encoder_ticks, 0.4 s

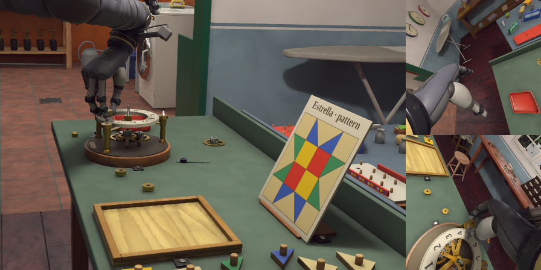R joints 83 60 -95 105 99 -114 -155, 389 -349 924, 0 0 -100, -93 -38 0, 16, tips 15 30 125, 24 61 126, 6 62 125, -10 43 56, -22 42 51. L joints 84 6 -61 78 43 -98 57, 630 -25 1109, 0 0 -100, -100 0 0, 96, tips 15 12 123, 21 -106 124, 4 -106 125, -13 -107 122, -28 -104 102. Torso joints 695. Base. Camera -137 -1465 1230, 55 79 -28, 83 -56 5
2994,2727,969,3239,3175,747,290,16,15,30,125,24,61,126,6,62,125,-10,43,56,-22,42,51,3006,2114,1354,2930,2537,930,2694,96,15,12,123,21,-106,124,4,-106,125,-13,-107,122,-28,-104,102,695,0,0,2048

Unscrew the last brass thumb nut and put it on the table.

3016,2813,944,3195,3299,841,496,1,17,42,122,23,54,124,6,59,123,-11,42,56,-21,41,51,3008,2113,1355,2929,2538,929,2694,96,15,12,123,21,-106,124,4,-106,125,-13,-107,122,-28,-104,102,694,0,0,2048
